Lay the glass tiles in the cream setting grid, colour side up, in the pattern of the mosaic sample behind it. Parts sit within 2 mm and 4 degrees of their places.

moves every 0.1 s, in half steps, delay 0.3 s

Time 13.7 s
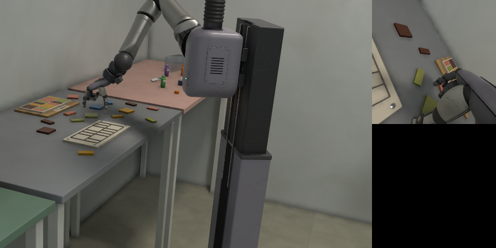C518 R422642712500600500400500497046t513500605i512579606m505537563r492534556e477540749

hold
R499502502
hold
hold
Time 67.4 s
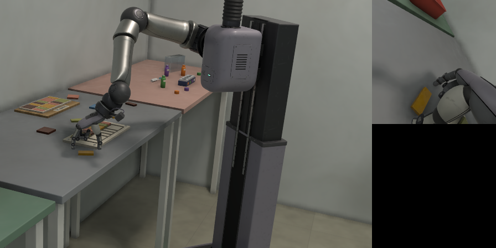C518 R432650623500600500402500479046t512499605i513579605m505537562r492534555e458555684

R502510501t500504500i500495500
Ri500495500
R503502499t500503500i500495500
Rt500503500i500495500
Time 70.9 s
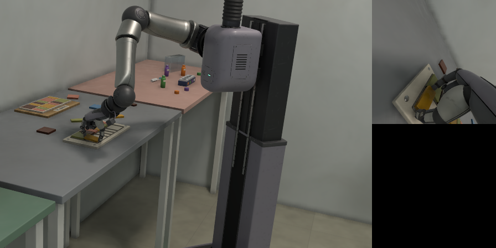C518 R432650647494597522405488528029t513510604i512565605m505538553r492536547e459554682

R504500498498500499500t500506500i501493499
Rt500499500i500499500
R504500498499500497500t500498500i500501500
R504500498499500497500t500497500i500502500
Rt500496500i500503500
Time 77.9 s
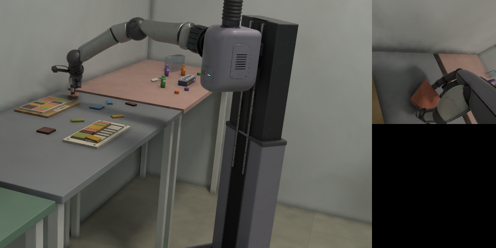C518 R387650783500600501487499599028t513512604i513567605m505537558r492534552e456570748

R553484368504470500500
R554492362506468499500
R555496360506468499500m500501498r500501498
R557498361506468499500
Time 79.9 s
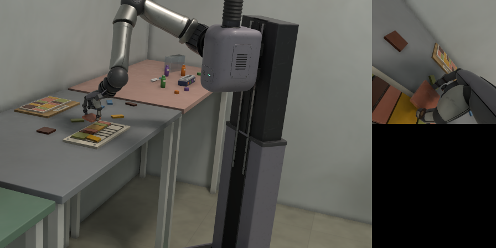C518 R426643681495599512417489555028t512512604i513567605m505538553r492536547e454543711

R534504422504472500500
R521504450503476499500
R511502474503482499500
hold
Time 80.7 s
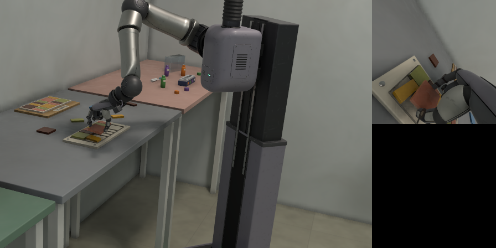C518 R435644656492599514406488530028t512512604i513567605m505538553r492536547e457546691

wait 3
R500498500
hold
hold
R502512501500502500500
R503526502e493524496
R503532502
R503526499
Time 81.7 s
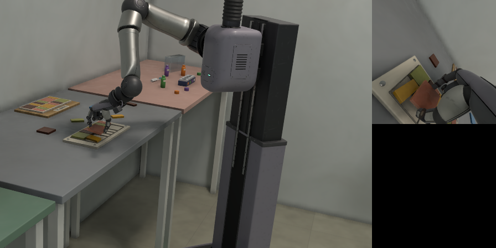C518 R435644656492599514405488530028t512512604i513567605m505538553r492536547e457546691

R505514496
R507506493
R507500493
hold
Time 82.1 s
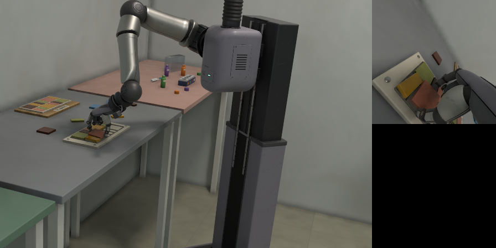C518 R435649657492599514406488531028t512512604i513567605m505538553r492536547e456550691

hold
hold
R504500498t501507500i501493500
R504500498499500497500t501500500i500499500
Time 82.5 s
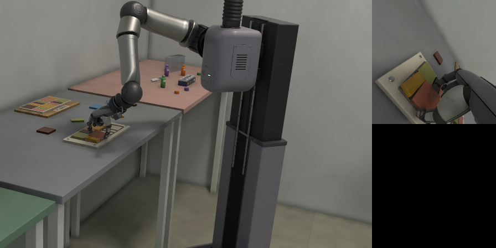C518 R436649656492599514406488531028t512512604i512567605m505538553r492536547e456551690

Rt500498500i500501500
Rt500497500i500502500
Rt500496500i500503500
R503496499t500492500i500507500m500499502r500499502
R501486503498496499500t500491500i500509500m500500505r500499504
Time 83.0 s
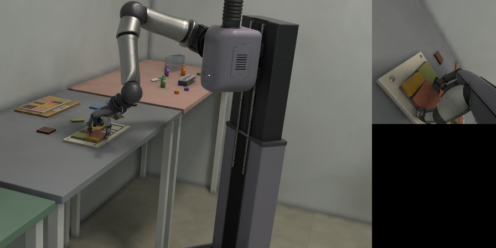C518 R436650656493599514406489531030t512511604i512570605m505538553r492536547e456551690

R495474511498490499500i500506500m500500505r500498505
R481466535498480496500i500502500m500500505r500499505
R465466561496470495500m500500504r500500504
R447474590494462494500m500499504
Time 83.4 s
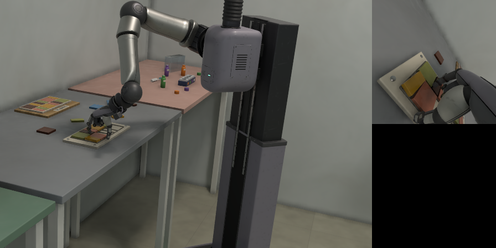C518 R436649656494599514405490531041t512504605i512577605m505537555r492535549e456550690

R436484611493458493500
R428490625493456493500r500500501
R426496628493456493500
R428500629494456494500e518496654
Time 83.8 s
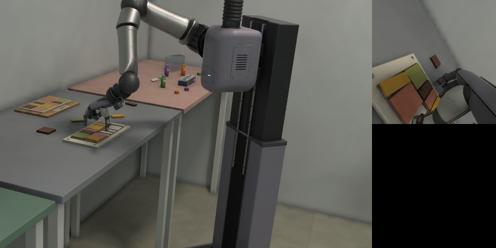C518 R432644663494599511402492518045t512500604i512579605m505537561r492534555e455543701

R429504628494456494500e526506645
R432512618494456494500
R442520603494456494500
R459528574494460494500
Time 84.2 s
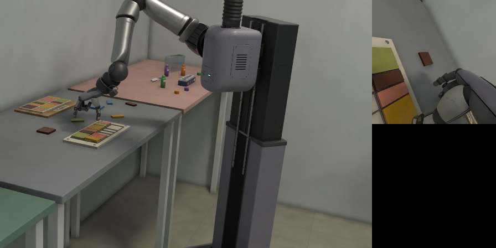C518 R420643683496600505400496494045t512500604i512579605m505536562r492534555e456539725

R475532548496466495500
R490526524498476496500
R496514510498488499500
R499504502
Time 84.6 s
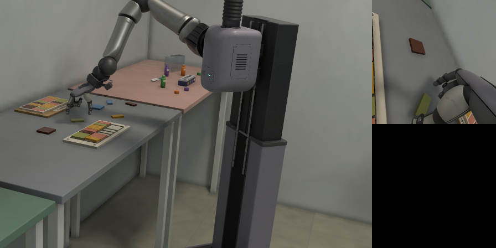C518 R410646700499600501405499470045t512500604i512579605m505536562r492534556e460543743

hold
hold
hold
hold
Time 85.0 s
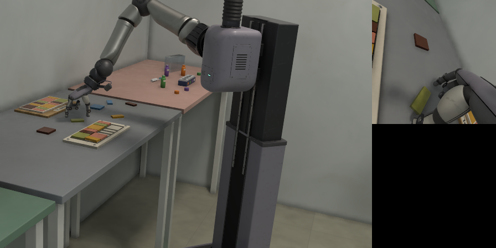C518 R408650704500600500408500460045t512500604i512579605m505536562r492534556e460546746

hold
hold
R502498497
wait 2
R502508497t500505500i500496500
R502518497501498498500
R502522497t500505500i500496500
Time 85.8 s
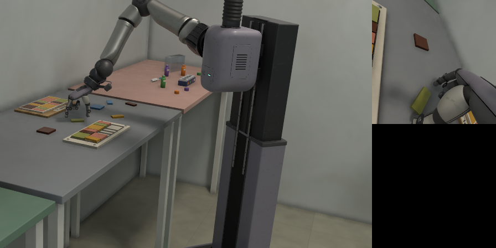C518 R408650703500600500408500460045t512500604i512579605m505536562r492534556e460546746

R501516498t500504500i500496500
R503510499t500504500i500496500
R503504499t500504500i500496500
R503502499i500496500
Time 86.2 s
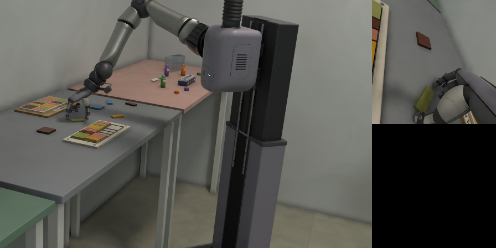C518 R408652703501600500408501460038t512505604i512575605m505536562r492534556e459548746

Rt500503500i500496500
Rt500504500i500495500
Rt500504500
Rt501501500i501498500
Rt501506500i501493500m500500499r500500499
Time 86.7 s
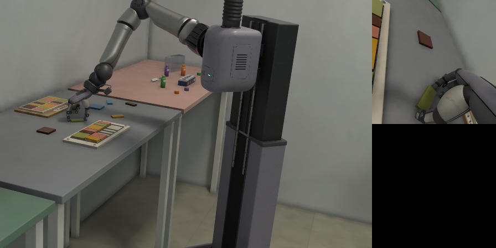C518 R408653703501600500408501460030t512510604i512569605m505536562r492534556e459549746

Rt501511499i501488499m500500497r500500497
R501496498t500513498i501487498
R503478495502504501500t500513498i501486498m500500497
R509458489503510502500t501514498i502486498m500500497r500500498
R523446470506522506500r500500498
R539448451507532507500m500500497r500500498e503448453
R558460428510540506500e492460432
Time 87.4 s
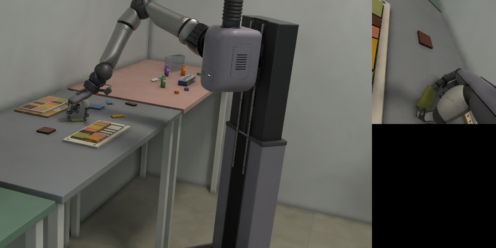C518 R408653703501600500408501460028t512512604i512567605m505536559r492534553e459549746

R571472412512542507500m500500497r500500498
R581486402512544507500
R584494397512544507500
R586498395512544507500m500501499r500501498
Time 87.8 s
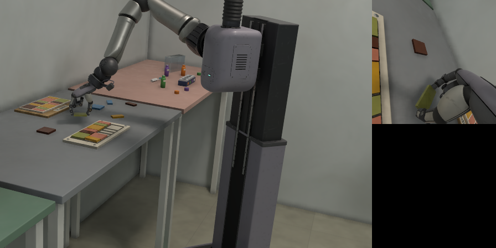C518 R413645697498600503403499474028t512512604i513567605m505536556r492534551e460541739

R584500397512542507500
R578502404512542507500
R569504418512542507500
R551506440510540506500i500486498m500501500r499501499
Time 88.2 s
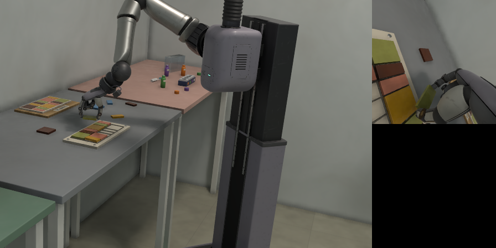C518 R425643681496599511400496498028t512512604i513567605m505536553r492534549e456539720

R536506461509534505500
R520504479507522504500
R510502492503512502500
hold
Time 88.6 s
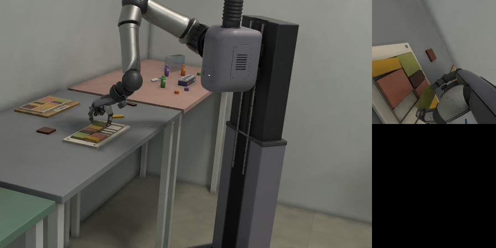C518 R436644668495598519403491521028t512512604i513567605m505537553r492535547e456542700

hold
R500498500
hold
hold
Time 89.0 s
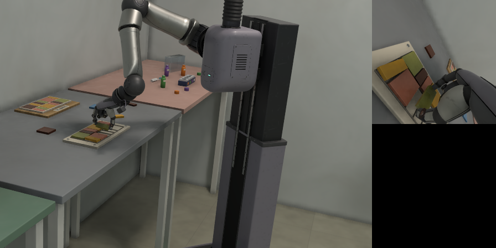C518 R438644665495598522405489530028t513512604i512567605m505538553r491536547e457545694

hold
R500498500
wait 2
R502512501499498502500
R503526502499496502500e493522496
R503532502
R503528499
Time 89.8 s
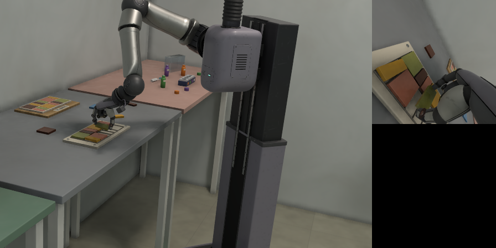C518 R438644665495598522405489530028t513512604i512567605m505538553r491536547e457545695

R505516496
R507506493
R507500493
hold
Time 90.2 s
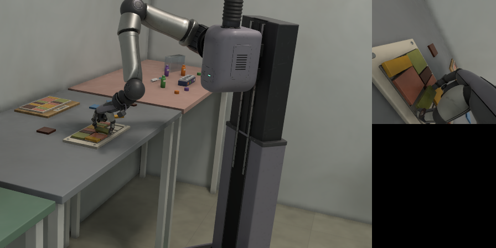C518 R438649666495598521405488529028t513512604i512567605m505538553r491536547e456548694

hold
hold
hold
hold
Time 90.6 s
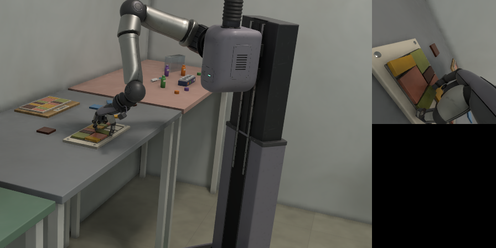C518 R439650665494598521405488529028t513512604i512567605m505538553r491536547e456549693

R504500498
R505500496
Rt500514498
hold
hold
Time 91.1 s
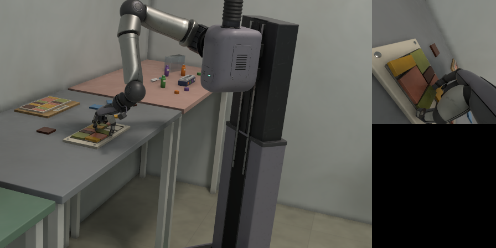C518 R439650665494598521405488529028t512512604i512567605m505538553r491536547e456549693

Rt501509499i502489499
R506500499t501503500i501496500
R506500499499498497500t500499500i500501500
Rt500498500i499502500
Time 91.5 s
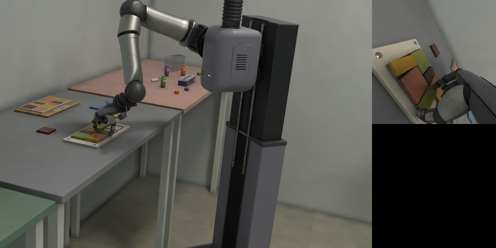C518 R439650664494598521405488529028t512513604i512568605m505538553r491536547e456549692

Rt500496500i500502500
R503496499t500495500i500502500
R502484504500502500500t501489500i501508500m500499504r500499504
R503472511498502499500i502509500m500500505
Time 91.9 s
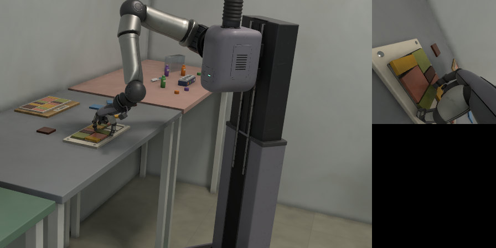C518 R439650664495598521405489528031t512511604i511572605m505538553r491536547e456549693

R504466535497504501500i501505500m500500505r500500505
R507466561496506500500i501500500m500500505r501499505
R510474591496508500500i500498500m500499504
R512482611494508499500m500499503r500499503
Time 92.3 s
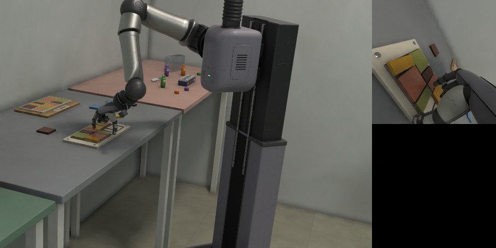C518 R440647665496598520405490529045t512501604i513580605m505537557r491535550e456548694

R512490625494508499500
R514496630494508499500m500500501r500500501
R515498632496508500500e505484611
R517498633496508500500e513486613
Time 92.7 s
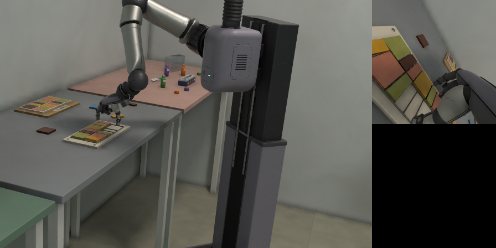C518 R441644679497598517406491532045t513500604i513579605m505537562r492534555e456542704

R518498631494508501500
R515500632493508500500
R506500628493508500500
R499500628494508499500
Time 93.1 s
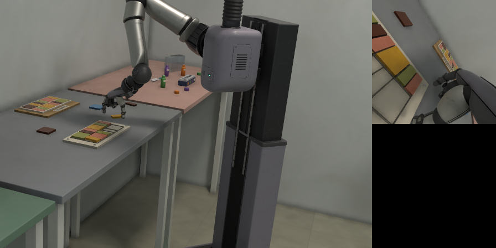C518 R443643700498599514407492537045t513500604i513579605m505537562r492534555e456538721

R497498632496508500500
R504498634496508500500
R518500635496508500500e558468554
R529500633496508500500e545464523
